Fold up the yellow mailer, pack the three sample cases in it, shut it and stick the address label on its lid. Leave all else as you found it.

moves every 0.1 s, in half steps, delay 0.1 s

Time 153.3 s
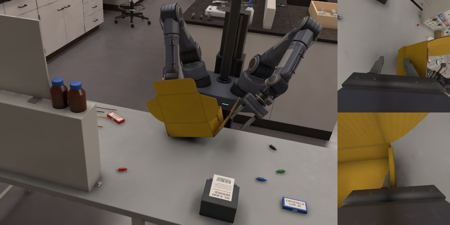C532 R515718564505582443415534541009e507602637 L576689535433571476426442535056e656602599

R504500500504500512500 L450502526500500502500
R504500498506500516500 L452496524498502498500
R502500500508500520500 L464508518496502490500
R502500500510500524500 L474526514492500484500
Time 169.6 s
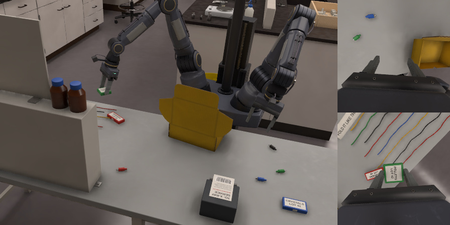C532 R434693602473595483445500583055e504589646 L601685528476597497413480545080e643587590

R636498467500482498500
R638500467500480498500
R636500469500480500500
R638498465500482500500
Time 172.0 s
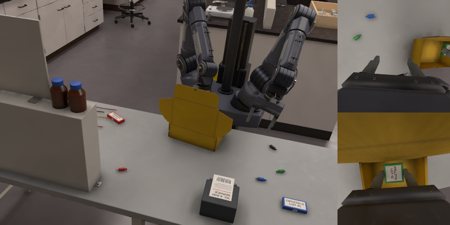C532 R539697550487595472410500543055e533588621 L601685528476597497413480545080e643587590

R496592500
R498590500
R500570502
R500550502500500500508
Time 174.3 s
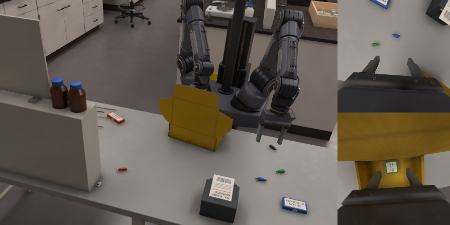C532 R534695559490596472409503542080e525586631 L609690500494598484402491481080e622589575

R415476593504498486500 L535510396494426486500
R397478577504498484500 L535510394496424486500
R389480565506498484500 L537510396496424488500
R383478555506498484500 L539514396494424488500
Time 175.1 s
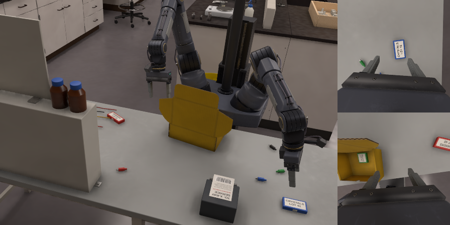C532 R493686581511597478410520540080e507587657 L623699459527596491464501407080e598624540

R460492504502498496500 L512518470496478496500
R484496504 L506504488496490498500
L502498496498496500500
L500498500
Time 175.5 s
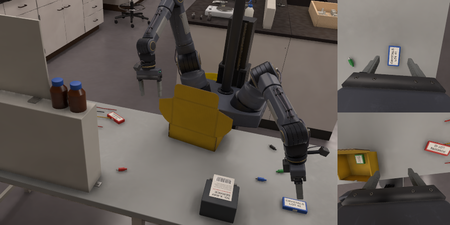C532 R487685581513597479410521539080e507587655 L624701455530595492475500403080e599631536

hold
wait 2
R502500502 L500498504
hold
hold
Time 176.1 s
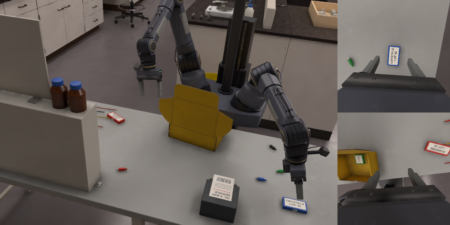C532 R488685581513597479410521539080e507587655 L624701455530595492475500403080e599630536

L500498502
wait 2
L502530498500502500497
L504562496
L504572496
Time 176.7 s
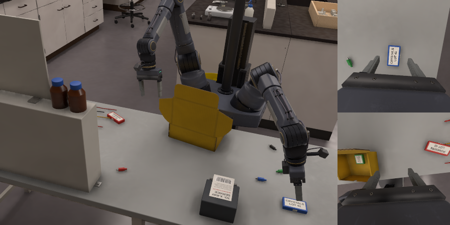C532 R488685581513597479410521539080e507587655 L624707454530595492474500404080e599633535

L502560498e492534488
L500550500498500500497e490530492
L500542502
L502528502500500500497
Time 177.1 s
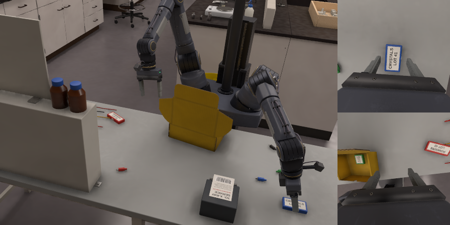C532 R488685581513597479410521539080e507587655 L624719454530595492474500404074e597639533

L502514502
L500504500500500500497
hold
L500496502498500500497
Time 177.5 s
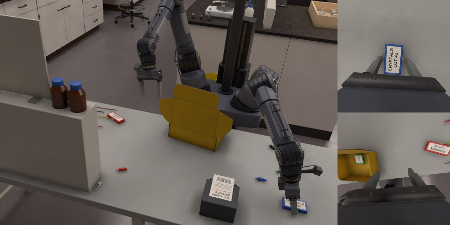C532 R488685581513597479410521539080e507587655 L624721453530595492474500403068e597641532

hold
L500498502500500500497
hold
L502498502500500500497
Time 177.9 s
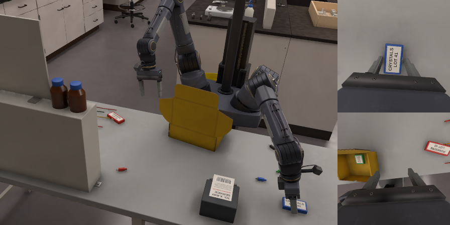C532 R488685581513597479410521539080e507587655 L624721454530595492474500403062e597640532

hold
L500498502500500502497
hold
L502498500500500500497
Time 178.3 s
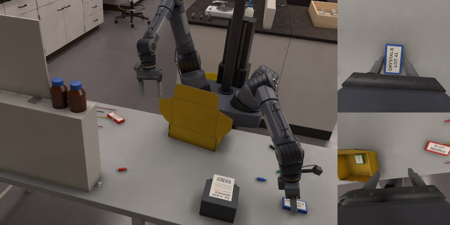C532 R488685581513597479410521539080e507587655 L624721454530595492474500403056e598640532

hold
L500494502500500500497
L500474504
L500446502500500500497
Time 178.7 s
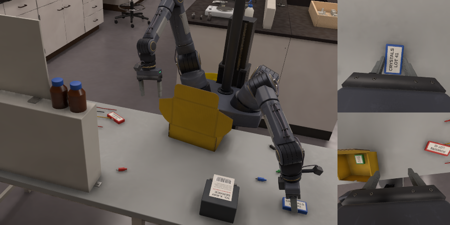C532 R488685581513597479410521539080e507587655 L624719454530595492474500404050e598639533

L502414502
L498394508500504500497
L478398540498518500497
L457420578500534500497
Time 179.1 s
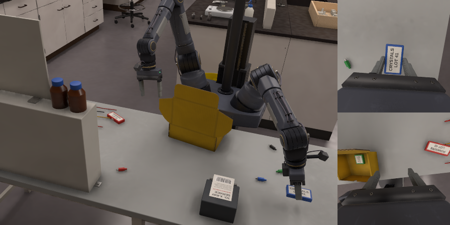C532 R488685581513597479410521539080e507587655 L623700456529595490469500405049e597627539

L455450610500542500497e461386606
L469474622500540500500e477396610
L479490630500538500500
L483496634502536498500
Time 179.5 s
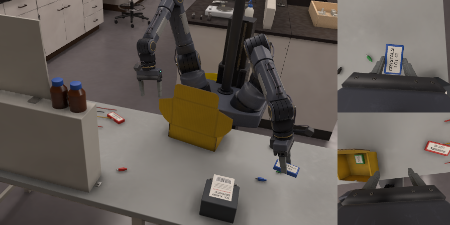C532 R487685581513597479410521539080e507587655 L616693480525595481443499418049e593604562

L485500634502534498500
L483500634502534500500
L485500634502534500500
L483500636502536500500
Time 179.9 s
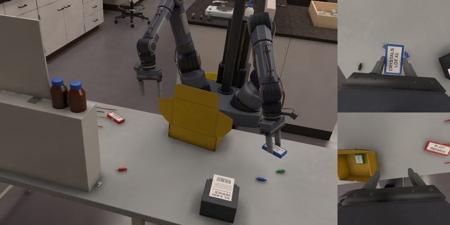C532 R488685581513597479410521539080e507587655 L612693507520595476424499435049e600590584

L481500632500536500500
L471500630500540500500
L443500609502548498500
L413500591502556498500
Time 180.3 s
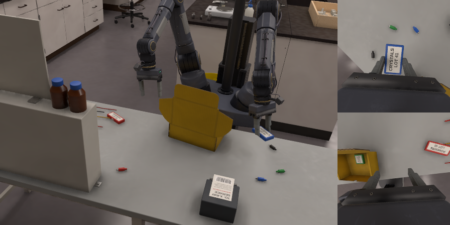C532 R488685581513597479410521539080e507587655 L607693530513595472411499455049e609585601

L389500573500562500500
L377498563500566500500
L373498557500566500500
L372500553502566500500
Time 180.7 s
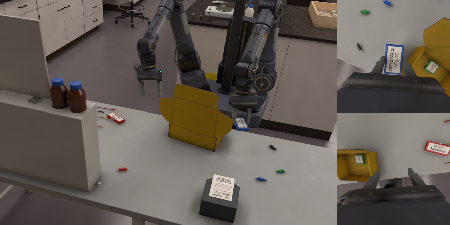C532 R487685581513597479410521539080e507587655 L581693547499595468400500504049e614584612

L382508543502560500500
L398512531500550502500
L426512519500536502500
L456508510502522502500
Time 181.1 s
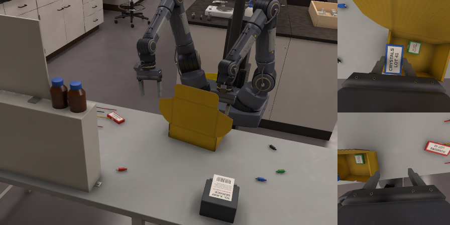C532 R487685581513597479410521539080e507587655 L561696554488595471408501539049e608585608

L480502502
L494500502
hold
hold
hold
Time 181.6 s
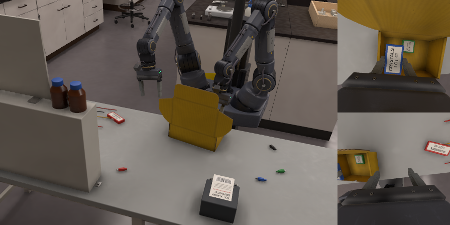C532 R487685581513597479410521539080e507587655 L558696554487595472410500543049e607585607

hold
L502498498
hold
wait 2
L504538500
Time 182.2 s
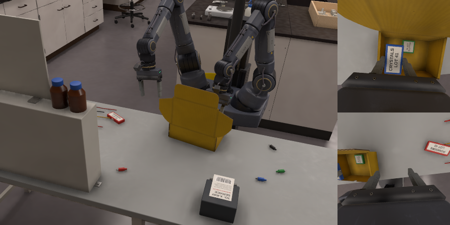C532 R487685581513597479410521539080e507587655 L558696554487595472410500543049e607585606

L504576498498500500500
L504596498
L502588500
L504570502
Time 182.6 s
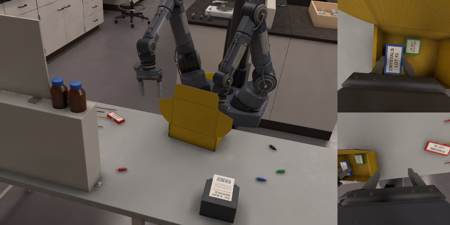C532 R487685581513597479410521539080e507587655 L558713553487595471410501543049e591590600

L502550502500500500508
L502526502
hold
hold
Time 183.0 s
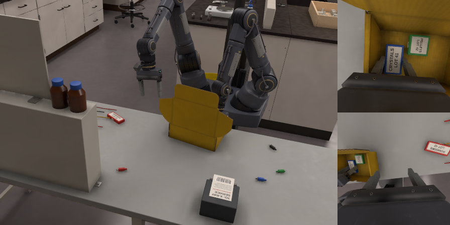C532 R487685581513597479410521539080e507587655 L558720553487595471410501543055e585594597

hold
hold
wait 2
R476504504502476506497 L502468500
R446510502504452510500 L502432500
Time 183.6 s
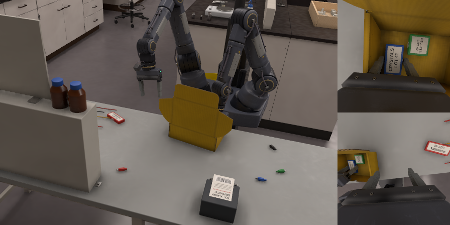C532 R487685581513597479410521539080e507587655 L558720553487595472410501543057e585594597

R418514473506442512500 L500394500
R403514441506440512500 L508376500502500502523
R395514433506436514497 L552402490508500504500
R389516441506428516500 L598436477514502506500
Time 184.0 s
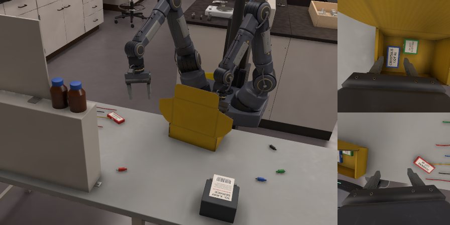C532 R469688574513598488401513498074e500592633 L559698553486595473410499543057e610584604

R386516449506424518497 L624462465516504506500
R388516451504422518500e453558420 L626470457518504506500
R396514457504430516500 L621472445518504506500
R410512461504440514500 L613472435518504506500
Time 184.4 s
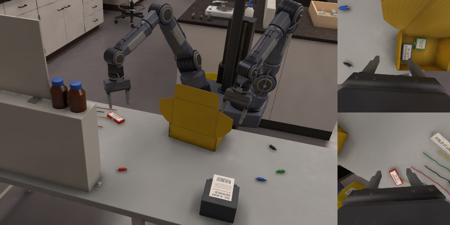C532 R446692563506600497415503448071e490603616 L583690545480597485411489545080e642586596

R438506473502458510500 L589474427514502506500
R462504486502474506500 L567478425512502504500
R484500496500490504500 L541486442508502502500e434490481
L520492464e452494484
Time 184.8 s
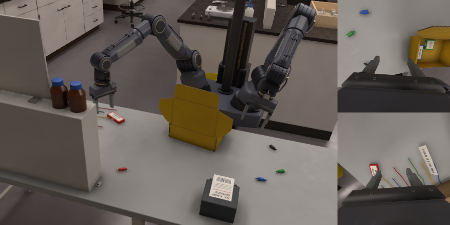C532 R435694559500600500431501427071e486610612 L599686531476597495413481545080e639586593

L510496484e476498492
L506498496500500500500
R500498502500500500500
hold
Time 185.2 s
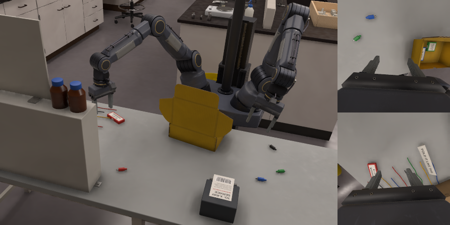C532 R434694558500600500431500427071e486610612 L601685527475597497413480545080e637585592

hold
B499500500
B491499500
B476498500
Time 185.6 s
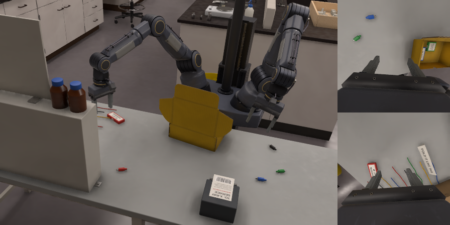C532 R434694559500600500431500427071e486610613 L601685527476597497413480545080e637585593

B460496501
R504494508 B450496501
B446495501
B452496501
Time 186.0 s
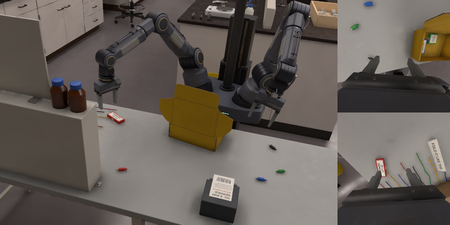C532 R441694575500600500431500427071e493609631 L607685544475597496413480545080e645585611

B463496501
B480498500
hold
hold
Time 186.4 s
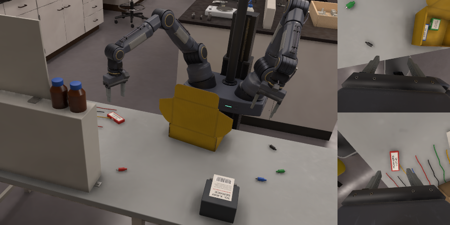C532 R445693587500600499432500427071e496610640 L612685556475597496413480545080e647585620

hold
hold
hold
hold
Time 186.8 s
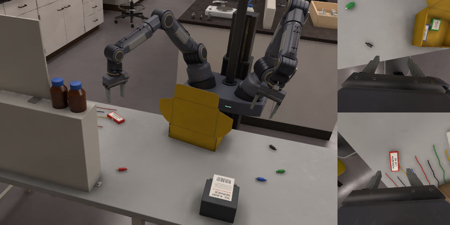C532 R445694586500600500432500427071e496610639 L611685555476597496413480545080e647585620

hold
R496542504500500500497
R492586506
R492604506500502500500
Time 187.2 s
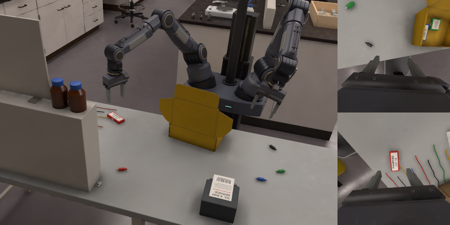C532 R444699586500600500431500427071e494613638 L612685555476597496413480545080e647585620

R494588504
R498572504500500500497
R500562504500500500500
R500536502500500500497
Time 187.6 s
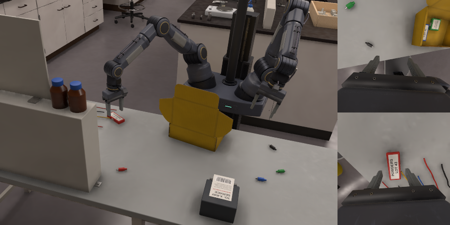C532 R443717587501600500431501428065e491620634 L611685555476597496413480545080e647585620

R502516502
R502502500498500502497
hold
R500498502500500500497
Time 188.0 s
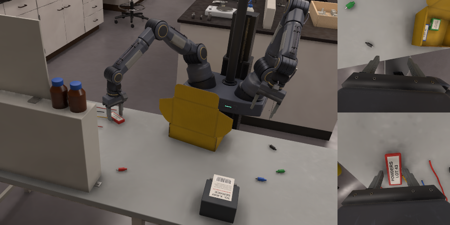C532 R443721587500600500431500428059e490620634 L611685555476597496413480545080e647585620

R500498502
R500498502500500500497
R502498500
R502498500500500500497
